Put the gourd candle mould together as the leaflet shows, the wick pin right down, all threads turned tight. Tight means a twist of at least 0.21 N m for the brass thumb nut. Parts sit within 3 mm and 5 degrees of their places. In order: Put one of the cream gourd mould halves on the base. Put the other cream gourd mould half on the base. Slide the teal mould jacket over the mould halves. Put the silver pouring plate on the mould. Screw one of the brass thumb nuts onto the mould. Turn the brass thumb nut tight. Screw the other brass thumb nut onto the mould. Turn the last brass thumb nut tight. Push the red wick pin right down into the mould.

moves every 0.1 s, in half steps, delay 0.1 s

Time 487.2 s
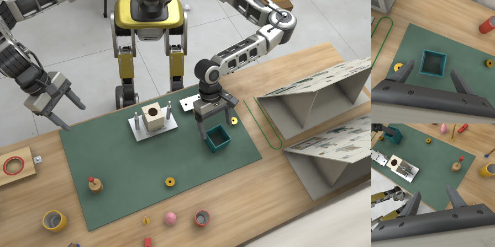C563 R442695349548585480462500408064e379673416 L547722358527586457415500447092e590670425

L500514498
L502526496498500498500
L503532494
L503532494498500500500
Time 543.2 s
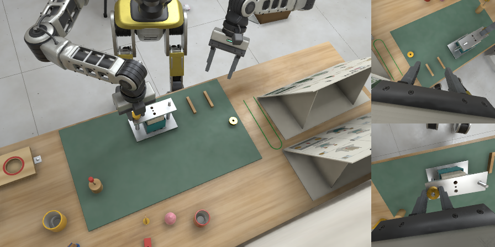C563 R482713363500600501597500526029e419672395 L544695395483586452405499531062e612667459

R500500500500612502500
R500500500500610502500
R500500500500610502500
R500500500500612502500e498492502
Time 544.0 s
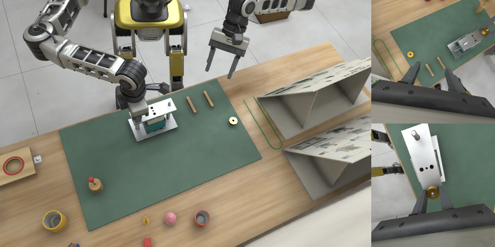C563 R482713363500600500519500402029e418671395 L544695395483586452405499531062e612667459

R500500500502612500500
R500500500502612500500
R500500498500612502500
R500500498500612502500
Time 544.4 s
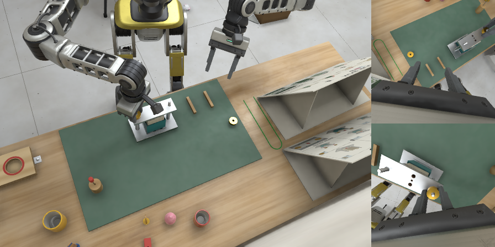C563 R482713363500600500441500419029e418670395 L544695395483586452405499531062e612667459

R500500498500612500500
R500500498500612500500
R500500498500612500500
R500500498500612500500
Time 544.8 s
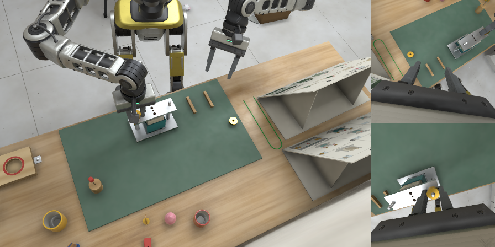C563 R482713363500600501401500488029e418670395 L544695395483586452405499531062e612667459

R500500498500612500500
R500500498500612502500
R500500498500612502500
R500500498500610502500
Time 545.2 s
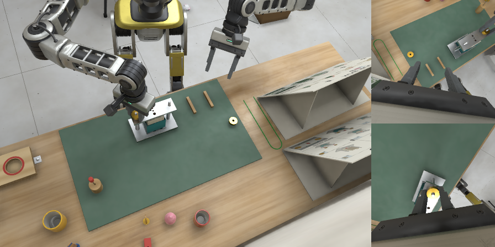C563 R482713363500600500423500564029e418670395 L544695395483586452405499531062e612667459

R500500498500610500500
R500500500500612500500
R500500500502606500500
R500500500502566500500
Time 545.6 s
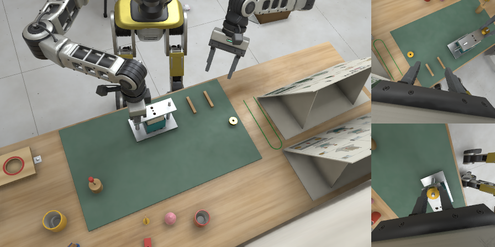C563 R482713363500600500494500600029e418669395 L544695395483586452405499531062e612667459

R500500500500524500500
hold
hold
R500500500502500500510
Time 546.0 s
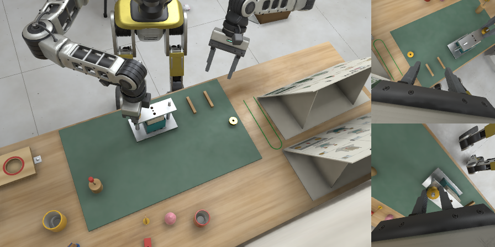C563 R482713363500600500513500599029e418669395 L544695395483586452405499531062e612667459

hold
R500500500500500500500
hold
R500500500500492500500
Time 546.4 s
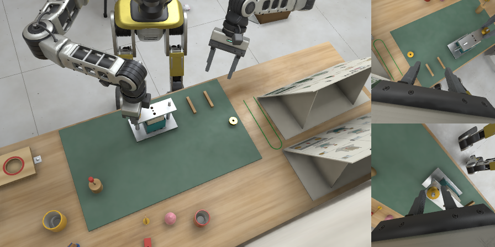C563 R482713363500600501514499599039e418669395 L544695395483586452405499531062e612667459

R500500500500456500500
R500500500500416500500
R500500500500396500500
R500500500500392500500
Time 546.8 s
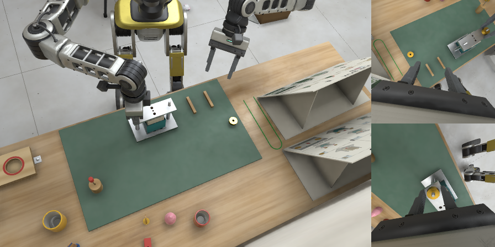C563 R482713363500600501473499596039e419670395 L544695395483586452405499531062e612667459

R500500500500390500500
R500500500500390498500
R500500500500392498500
R500500500498392500500
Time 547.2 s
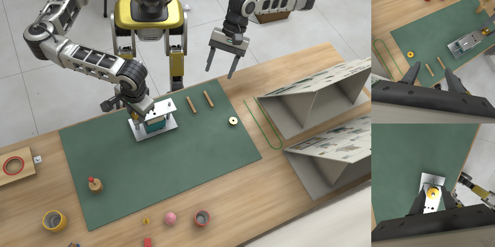C563 R482713363500600501412500547039e419670395 L544695395483586452405499531062e612667459

R500500500498390500500
R500500500500390500500
R500500500500392500500
R500500500500392498500
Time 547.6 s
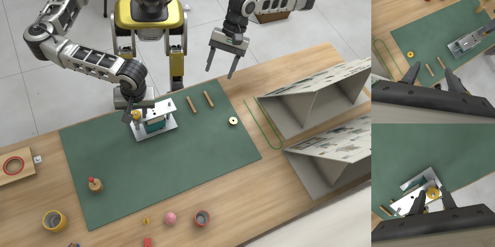C563 R482713363500600500405500469039e419671395 L544695395483586452405499531062e612667459

R500500500500390498500
R500500500500390500500
R500500500500390500500
R500500500500392500500
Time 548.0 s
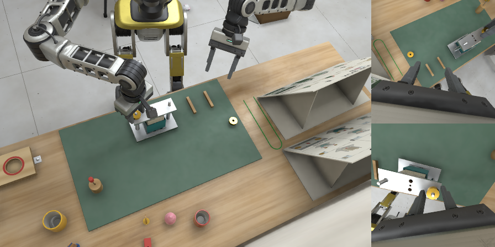C563 R482713363500600500456500410039e419671395 L544695395483586452405499531062e612667459

R500500500500392500500
R500500500500390500500
R500500500500390500500
R500500500500392498500
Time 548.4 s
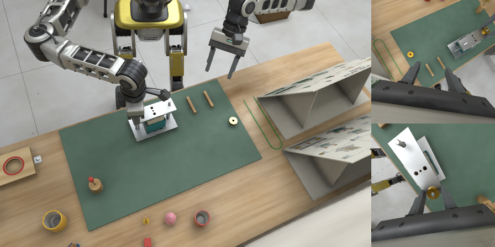C563 R482713363500600501534501406039e419671395 L544695395483586452405499531062e612667459

R500500500500392498500
R500500500500392500500
R500500500500390500500
R500500500500398500500
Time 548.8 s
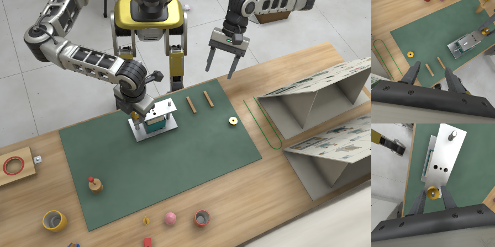C563 R482713363500600501591500459039e419672395 L544695395483586452405499531062e612667459

R500500498500436500500
R500500500500476500500
R500500500
R500500500500500500462
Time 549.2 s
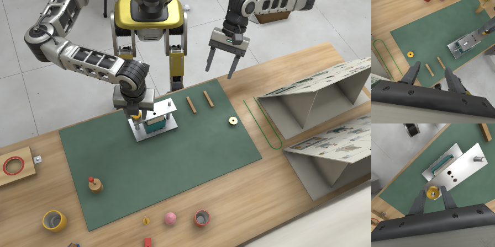C563 R482713363500600501600500497039e419672395 L544695395483586452405499531062e612667459

hold
hold
hold
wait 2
R500500500500544500500
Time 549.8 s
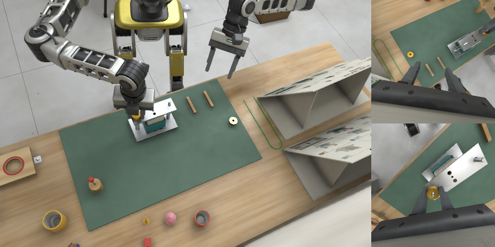C563 R482713363500600501600500497029e419672395 L544695395483586452405499531062e612667459

R500500500500588500500e496492502
R500500500500604500500
R500500500500606502500
R500500500500606502500
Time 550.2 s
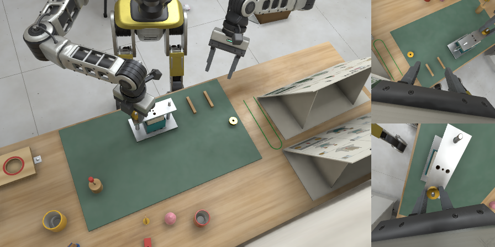C563 R482713363500600500574500433029e418671395 L544695395483586452405499531062e612666459

R500500500500606500500
R500500500500606500500
R500500500500606500500
R500500500500606500500
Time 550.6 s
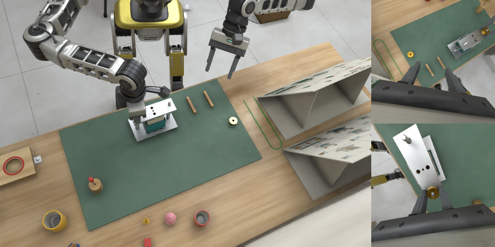C563 R482713363500600500506500400029e418671395 L544695395483586452405499531062e612667459

R500500500500608500500
R500500500502608500500
R500500498502606500500
R500500498500606502500
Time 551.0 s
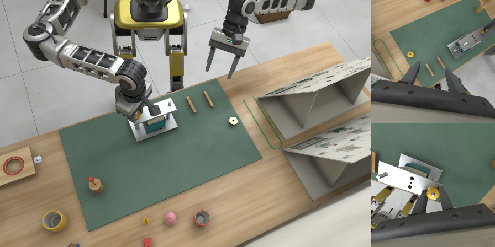C563 R482713363500600501434501425029e418670395 L544695395483586452405499531062e612666459

R500500498500606502500
R500500498500606500500
R500500498500606500500
R500500498500608500500
